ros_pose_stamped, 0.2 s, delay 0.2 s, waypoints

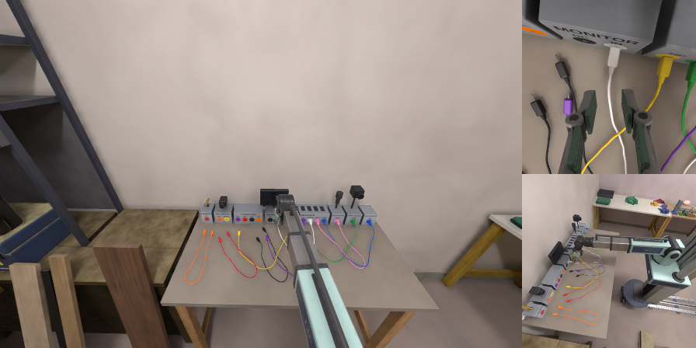R 801 83 926, 32 7 -94, 22 -98 0, 30. Base. Camera 45 172 1691, 86 2 -50, 2 -100 0
pose: {position: {x: 0.8009, y: 0.0834, z: 0.9262}, orientation: {x: -0.980, y: -0.108, z: -0.165, w: 0.017}}
gripper: {position: 0.0299}
base: {forward: 0.0000, left: 0.0000, turn_left: 0.000}

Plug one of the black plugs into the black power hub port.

pose: {position: {x: 0.7504, y: 0.1696, z: 0.9204}, orientation: {x: -0.956, y: -0.242, z: -0.161, w: 0.038}}
base: {forward: 0.0004, left: 0.0000, turn_left: 0.001}
